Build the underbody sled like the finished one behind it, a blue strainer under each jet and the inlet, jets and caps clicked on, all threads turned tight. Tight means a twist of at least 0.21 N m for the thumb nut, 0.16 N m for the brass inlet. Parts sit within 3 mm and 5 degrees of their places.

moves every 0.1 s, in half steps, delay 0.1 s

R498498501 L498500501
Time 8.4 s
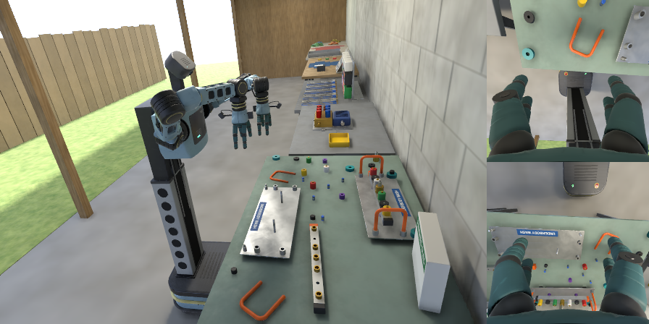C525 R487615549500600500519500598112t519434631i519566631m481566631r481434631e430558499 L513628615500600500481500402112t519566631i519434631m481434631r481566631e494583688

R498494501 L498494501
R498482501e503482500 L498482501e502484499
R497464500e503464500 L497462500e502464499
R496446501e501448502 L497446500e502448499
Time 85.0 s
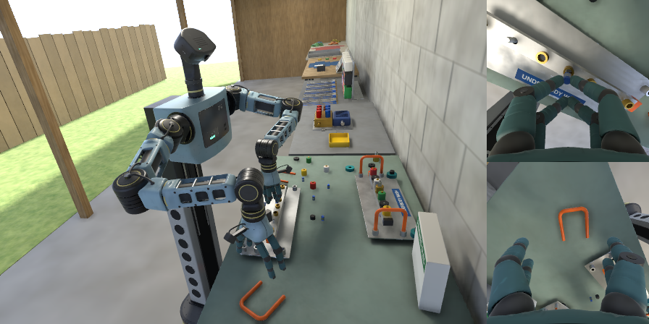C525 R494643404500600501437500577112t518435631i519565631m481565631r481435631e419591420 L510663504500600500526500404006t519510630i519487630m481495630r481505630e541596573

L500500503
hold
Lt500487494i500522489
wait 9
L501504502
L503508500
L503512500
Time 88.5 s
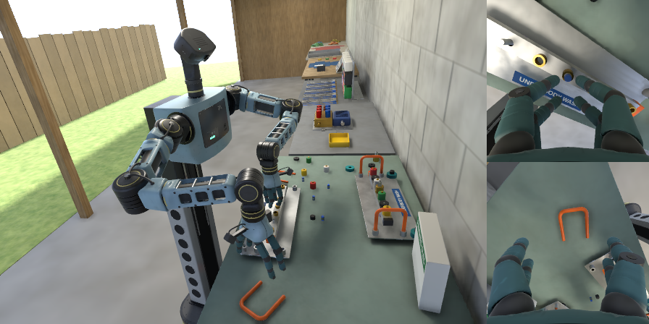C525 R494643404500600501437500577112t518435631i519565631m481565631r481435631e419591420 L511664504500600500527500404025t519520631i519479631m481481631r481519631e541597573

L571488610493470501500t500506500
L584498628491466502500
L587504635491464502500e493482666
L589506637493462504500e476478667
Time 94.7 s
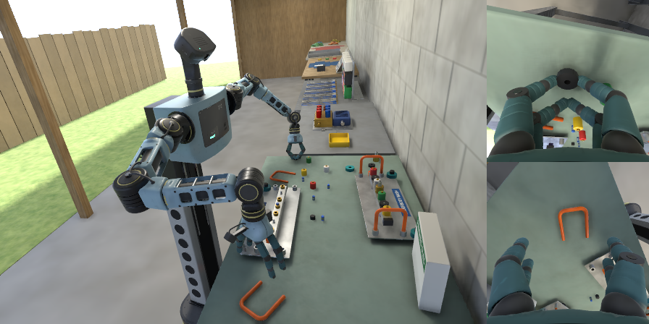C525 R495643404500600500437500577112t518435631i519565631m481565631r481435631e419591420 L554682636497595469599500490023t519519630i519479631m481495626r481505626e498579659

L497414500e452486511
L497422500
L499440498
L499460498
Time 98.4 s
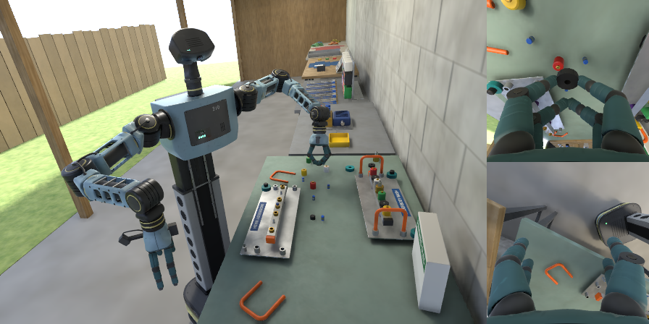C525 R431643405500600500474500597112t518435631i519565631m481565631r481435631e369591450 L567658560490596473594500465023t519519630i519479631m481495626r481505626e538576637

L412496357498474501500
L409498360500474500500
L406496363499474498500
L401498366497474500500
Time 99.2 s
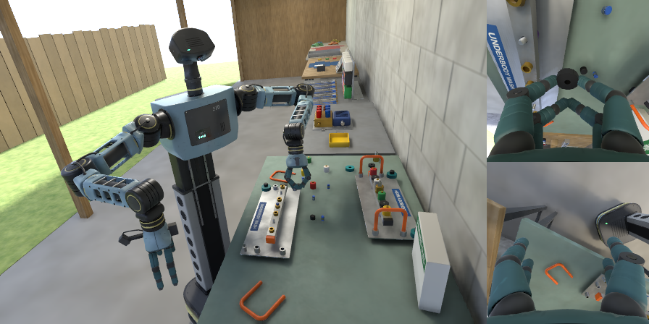C525 R431643405500600500474500597112t518435631i519565631m481565631r481435631e369591450 L536657512499596472600500495023t519519630i519479631m481495626r481505626e561590598

L398498372496474501500
L404498377496476501500
L416504393496480501500
L433510415497484500500
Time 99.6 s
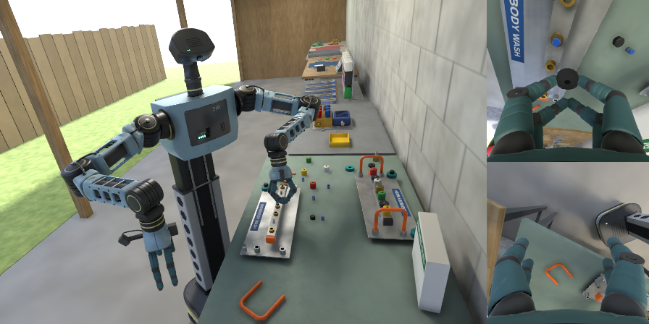C525 R431643405500600500475500597112t518435631i519565631m481565631r481435631e369591450 L518657489503595470599500510023t519519630i519479631m481495626r481505626e559596568

L458518449497488500500
L481524477
L497524497
L503518503
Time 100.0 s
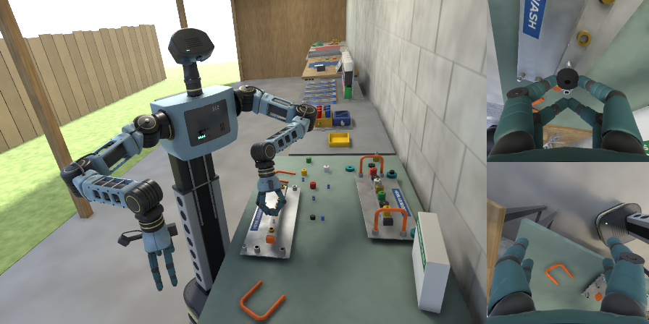C525 R431643405501600500475500597112t518435631i519565631m481565631r481435631e369591450 L509659477506595470598499518023t519519630i519479631m481495626r481505626e553600554

L503510503
L503506503
hold
hold
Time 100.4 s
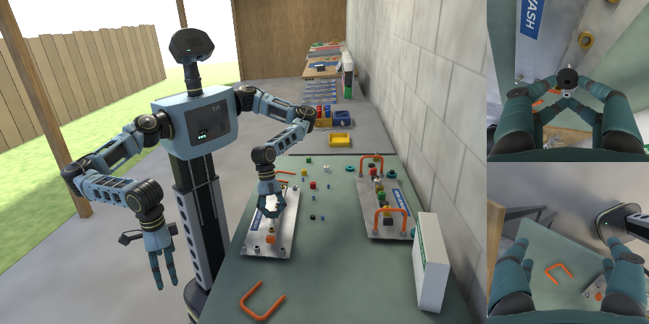C525 R431643405501600500474500597112t518435631i519565631m481565631r481435631e369591450 L509662477506595469598500518023t519519630i519479631m481495626r481505626e553602554

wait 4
L501500504
hold
hold
L501498504
hold
hold
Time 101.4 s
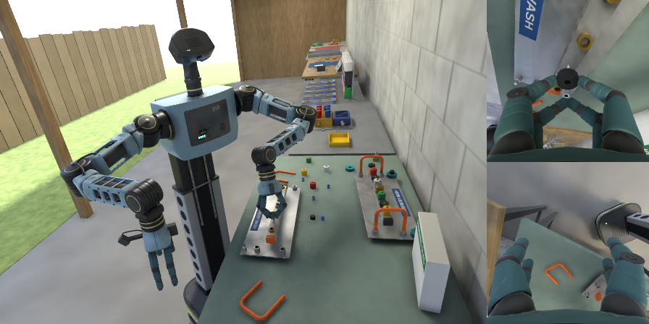C525 R431643405501600500474500597112t518435631i519565631m481565631r481435631e369591450 L509662477506595469598500518023t519519630i519479631m481495626r481505626e553602554

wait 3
L501504502
L502508499e498496494
L502512499
L500512500
L501512502
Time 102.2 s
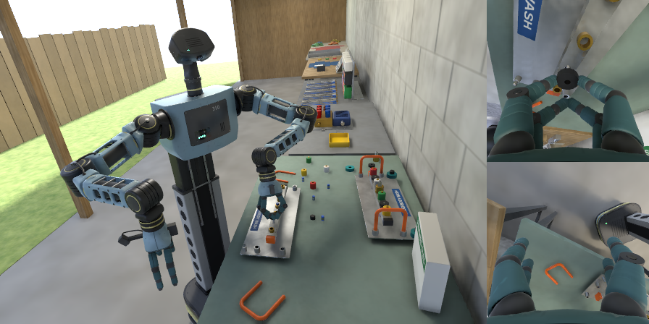C525 R431643405501600500474500597112t518435631i519565631m481565631r481435631e369591450 L509664477506595469598500518023t519519630i519479631m481495626r481505626e553601554

L500512503
hold
hold
hold
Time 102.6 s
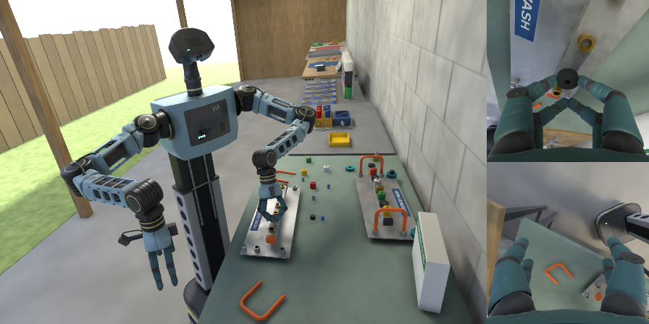C525 R431643405501600500474500597112t518435631i519565631m481565631r481435631e369591450 L510666477506595469598500518023t519519630i519479631m481495626r481505626e552602554

hold
L500504503
L500510503501504502500
L497510503501526502500
L494506502500554500500t500482493i501533483
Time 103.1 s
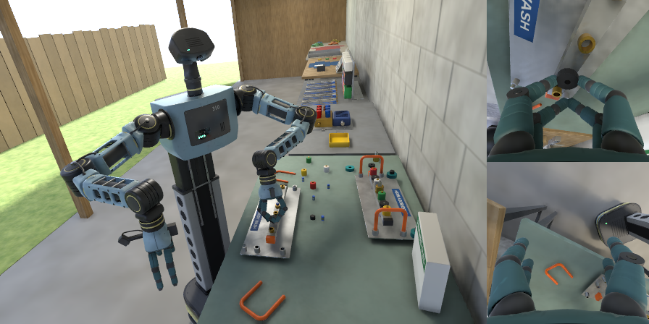C525 R431643405501600500474500597112t518435631i519565631m481565631r481435631e369591450 L509667477506595470598500518023t519519630i519479631m481495626r481505626e552602554

L490502503500588500500
L487500506500616500500
L485500507498632501500
L486500509498638501500
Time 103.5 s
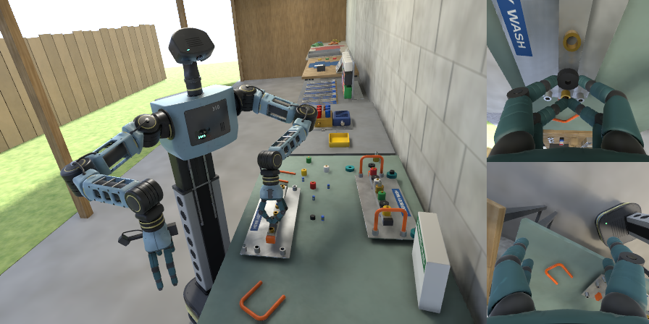C525 R431643405501600500474500597112t518435631i519565631m481565631r481435631e369591450 L508667477492595471597500474023t519520630i519480630m481495626r481505626e554600556

L489500512498638501500
L490500513498638501500
L494500515498640501500
L495500517498640501500
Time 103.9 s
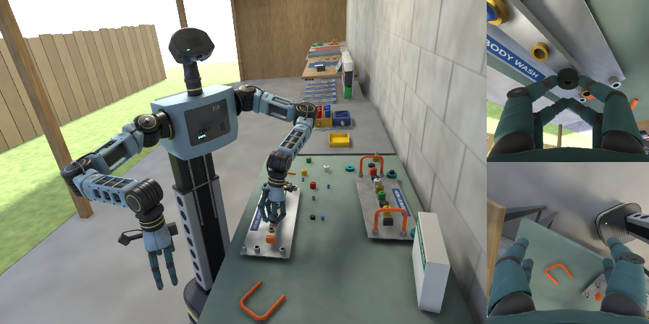C525 R431643405501600500474500597112t518435631i519565631m481565631r481435631e369591450 L505667479473595486547500412023t519520630i519480630m481495626r481505626e553599553

L498500517498640501500
L501500517500640500500
L504500515500640500500
L507500515500640500500
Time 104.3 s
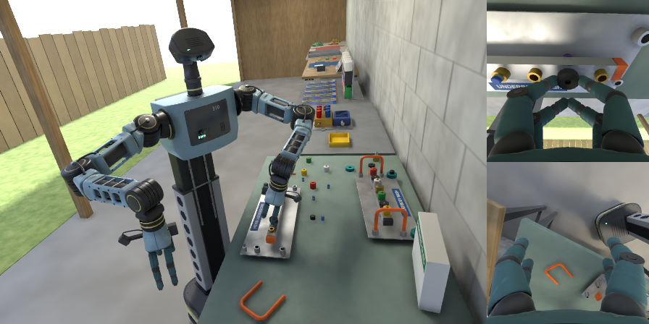C525 R431643405501600500474500597112t518435631i519565631m481565631r481435631e369591450 L505667482471595510466500406023t519520630i519480630m481495626r481505626e549598546

L510500512500640500500
L510500510500640500500
L514500507500640500500
L514500504500642500500
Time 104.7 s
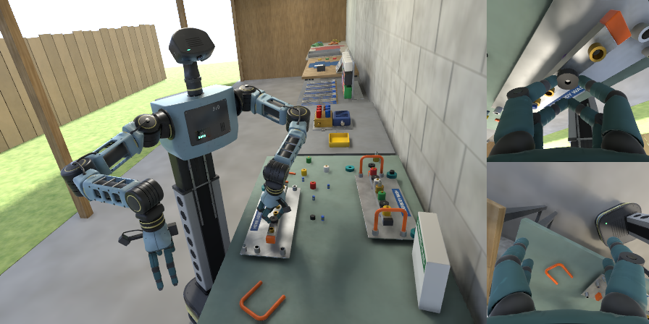C525 R431643405501600500474500597112t518435631i519565631m481565631r481435631e369591450 L507667485488595528408500461023t519520630i519480630m481495626r481505626e543596538

L514500501500642500500
L512500498500640500500i501532484
L512500496500640500500t499481494i501532484
L509500492500640500500i501532484
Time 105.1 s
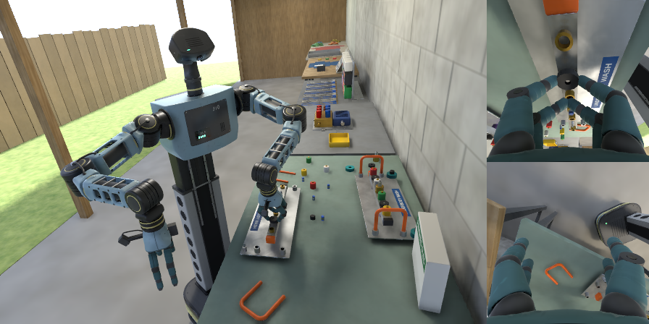C525 R431643405501600500474500597112t518435631i519565631m481565631r481435631e369591450 L510667485513595528409500542023t519520630i519480630m481495626r481505626e539593533

L508500491500640500500i501532483
L507502489500640500500
L504502489500640500500
L501500489499638498500
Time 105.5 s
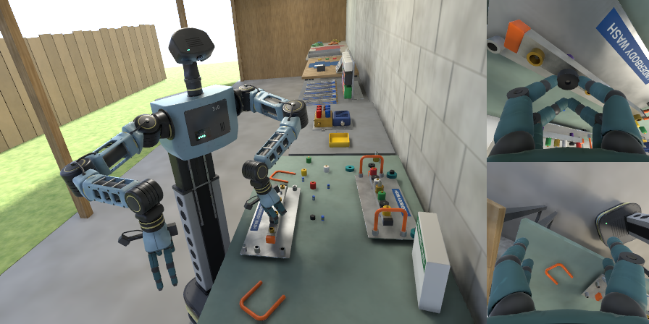C525 R431643405501600500475500597112t518435631i519565631m481565631r481435631e369591450 L512667482529595509470500595023t518520631i519480630m481495626r481505626e541588534

L498500491499620498500
L496500493499596498500t501485495i501525489m500510495r500490495
L497502497500558500500t500495498i500509497m500504498r500496498
L498502501500528500500t500501500i500499500m500499500r500501500
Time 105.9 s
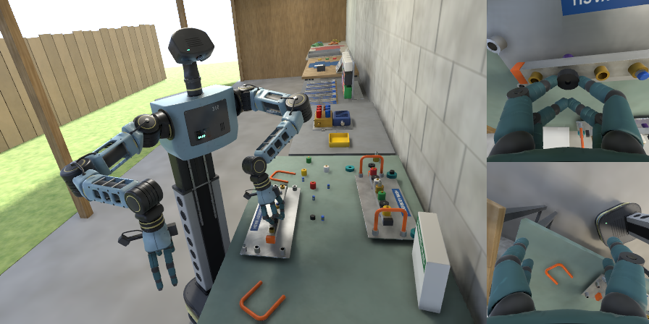C525 R431643405501600500475500597112t518435631i519565631m481565631r481435631e369591450 L512667479528595487542500591023t518520631i519480630m481495626r481506626e545583537

Lt500503500i500497500m500497500r500503500
L500500503500498500500t500505500i500496500m500495500r500505500
L501498504500474500500t500509500i500491500m500485503r500514503
L502496506500446500500t500505500m500484504r500516504
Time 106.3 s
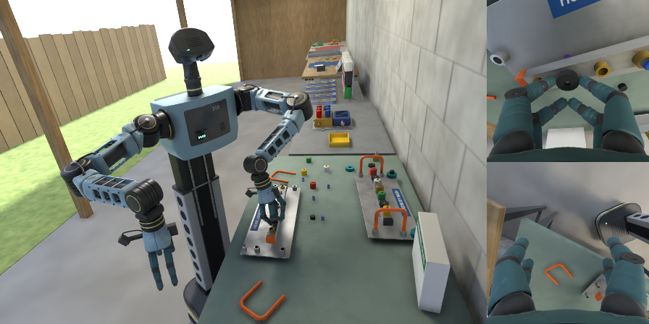C525 R431643405501600500474500597112t518435631i519565631m481565631r481435631e369591450 L512668479526595484552500585030t518523631i519476631m481491626r481509626e546583538

L502498512500408500500i500498500m500486503r500514503
L500498516500380500500m500491502r500509502
L498498517499364498500r500505501
L495498517499360498500m500497501r500503501
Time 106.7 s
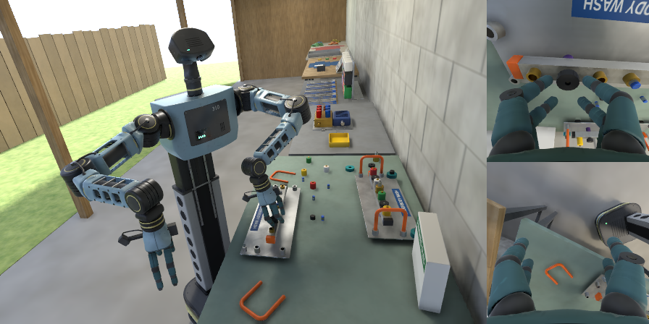C525 R431643405501600500474500597112t518435631i519565631m481565631r481435631e369591450 L513667480530595498509500600041t518528631i519471631m481475630r481525630e543586535

L493498516499358498500
L491500518500358500500
L489500514500358500500m500499500r500501500
L486500511500358500500
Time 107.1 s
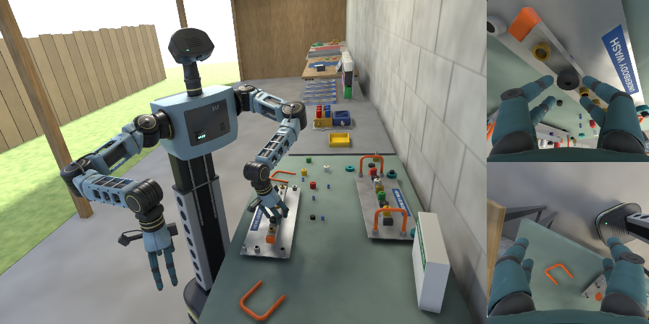C525 R431643405501600500474500597112t518435631i519565631m481565631r481435631e369591450 L511667483522595521431500573040t518528631i519472631m481473631r481527631e539591533

L485500507500358500500
L485500504500358500500
L487498500500358500500
L486498499500358500500e529512533
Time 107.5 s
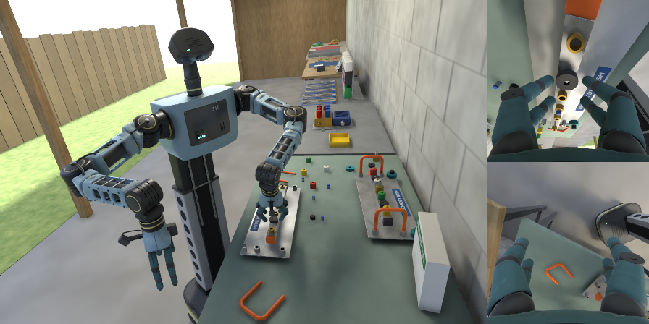C525 R431643405501600500474500597112t518435631i519565631m481565631r481435631e369591450 L508667485499595531400500496040t518528631i519472631m481472631r481528631e541595535

L488498494500356500500
L489500493500356500500
L491500489501356502500
L496498488501358502500
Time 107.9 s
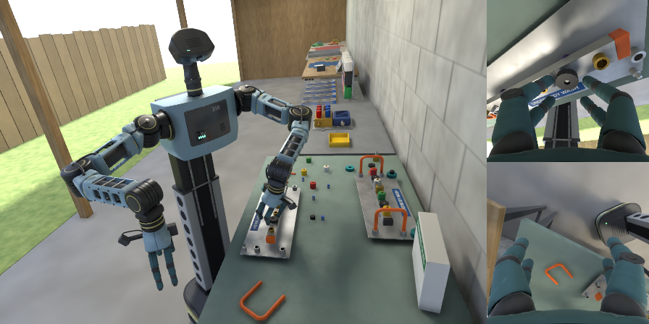C525 R431643405501600500474500597112t518435631i519565631m481565631r481435631e369591450 L505667483476595519438500422040t518528631i519472631m481472631r481528631e547597542

L498498488501358502500
L501498489500358500500
L504500489500356500500
L507500489500356500500
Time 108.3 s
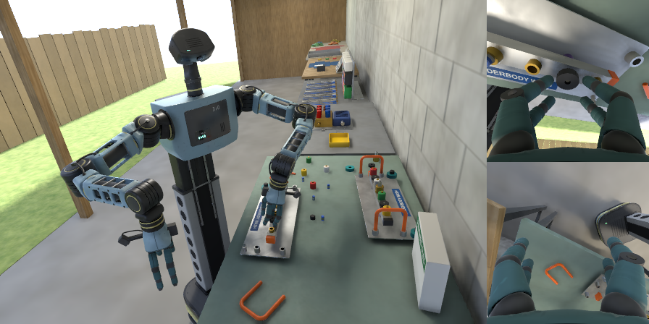C525 R431643405501600500474500597112t518435631i519565631m481565631r481435631e369591450 L505667480470595495518500402040t518528631i519472631m481472631r481528631e552598551

L508500491498356501500
L511498494498358501500
L515498496498356501500
L514498499498360501500e486520486
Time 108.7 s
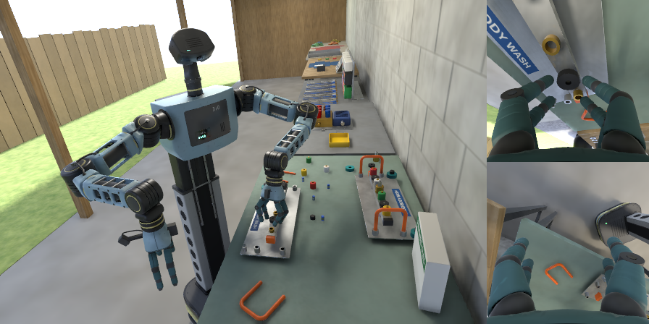C525 R431643405501600500474500597112t518435631i519565631m481565631r481435631e369591450 L506668477485595474586500449040t518528631i519472631m481472631r481528631e554599556

L513498500498378501500
L510498502500402500500t500494500i500505500m500506500r500494500
L507500502500438500500t500488500i500511500m500512500r500488500
Lt500488500i500511500m500512500r500488500
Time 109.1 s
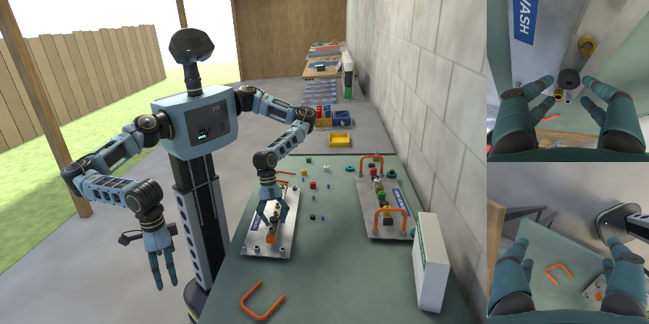C525 R431643405501600500474500597112t518435631i519565631m481565631r481435631e369591450 L509667477506595470598500521038t518527631i519473631m481473631r481527631e552603554

Lt500499500i500502500m500502500r500498500
Lt501495497i500507497m500505497r500495497
Lt501487494i500519492m500515492r500485492
Lt500480491i500528487m500525487r500475487
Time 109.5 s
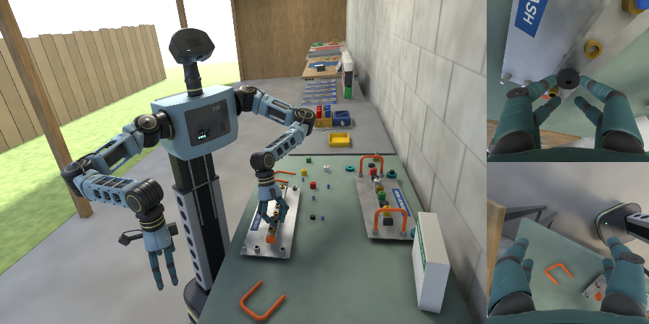C525 R431643405501600500474500597112t518435631i519565631m481565631r481435631e369591450 L510667477511595471594500534027t518522631i519479631m481482630r481518630e551604553

Lt500481492i500526488m500520490r500481490
L498498504500504500500t500479492i500528487m500513494r500487494
L495498504500526500500
L493498504500554500500t500480493
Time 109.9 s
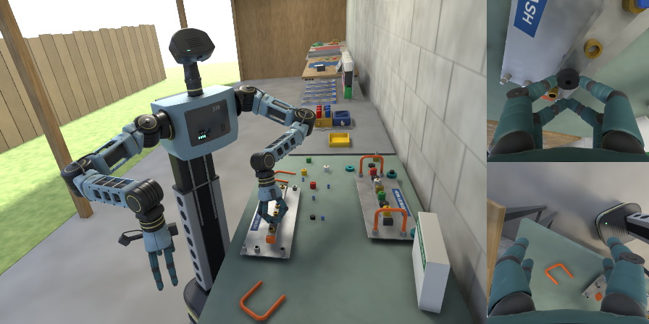C525 R431643405501600500474500597112t518435631i519565631m481565631r481435631e369591450 L510668477510595471594500533024t518520630i519480630m481495625r481506625e551604553

L488500504500592500500
L484500505500620500500e518472516
L484500508498636501500e516468510
L485498510500642503500e508476501
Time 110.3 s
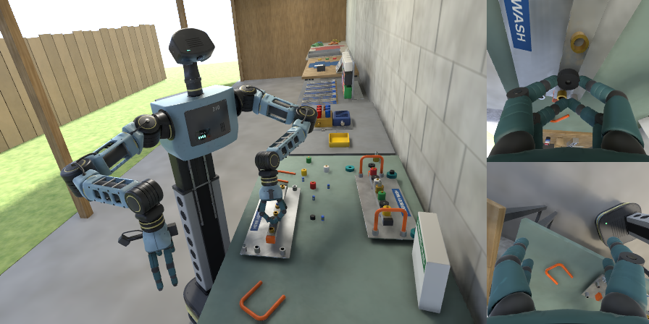C525 R431643405501600500475500597112t518435631i519565631m481565631r481435631e369591450 L508668477497595470599499489024t518520630i519480630m481494626r481505626e553601555

L487498513500644503500e500486490
L489498514498644501500
L491498518498644501500
L494500518498644501500
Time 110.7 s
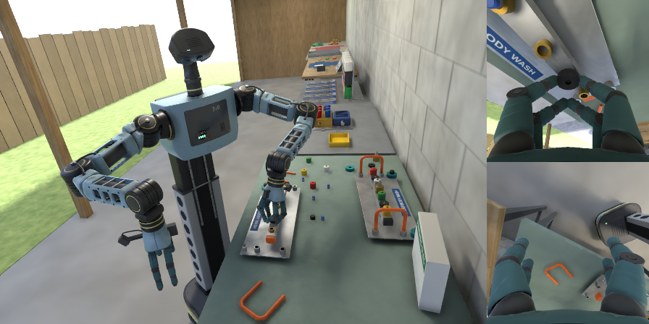C525 R431643405501600500475500597112t518435631i519565631m481565631r481435631e369591450 L505668478475595483557501418024t518520630i519480630m481494626r481505626e554598554

L498500520498644501500
L502500519498644501500
L505500519498644501500
L508500516500642500500
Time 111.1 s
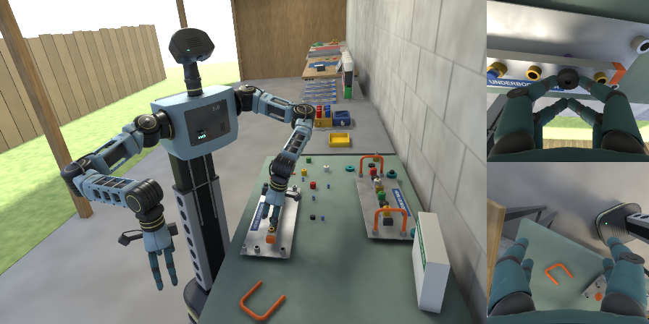C525 R431643405501600500474500597112t518435631i519565631m481565631r481435631e369591450 L505668482470595508475500403023t518520630i519480630m481494626r481505626e550598547

L511500514500644500500
L513500510500644500500
L515500509498644501500
L517500505497644500500i501530486m500513493
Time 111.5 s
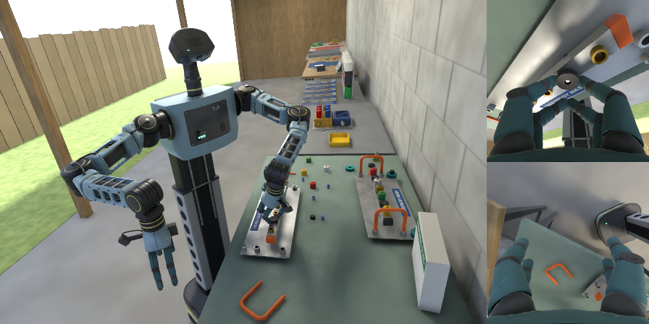C525 R431643405501600500474500597112t518435631i519565631m481565631r481435631e369591450 L507668485486595528411500455023t519519630i519480630m481494626r481505626e543596538

L516500500497644500500
L516500497499644498500
L513500494500644500500
L511500491500644500500
